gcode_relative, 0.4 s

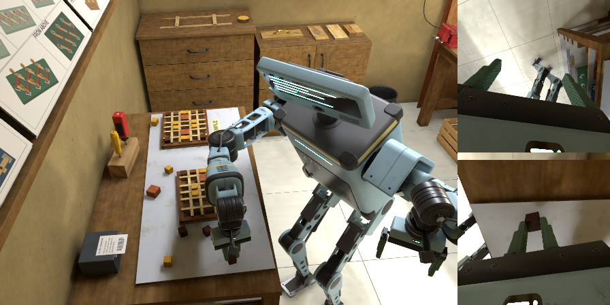R 559 63 73, 0 0 -100, 95 -31 0, 24. L 300 440 249, 0 -1 -100, 47 -88 1, 110. Base. Camera 956 653 1057, -44 -64 -63, -81 58 -3

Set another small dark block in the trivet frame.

T1 G91 G1 X-38.9 Y-55.7 Z28.6 A0.0 B-0.4 C-2.8 S14.1
